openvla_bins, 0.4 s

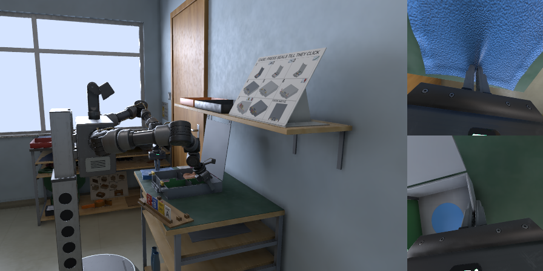R 45 288 1634, 48 80 35, 39 16 -91, 4. L -321 231 2053, -1 99 17, -94 5 -35, 6. Base. Camera 1381, 1 -99 -17

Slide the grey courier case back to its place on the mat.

133 129 125 128 128 128 0 128 128 128 128 128 128 18 128 128 128
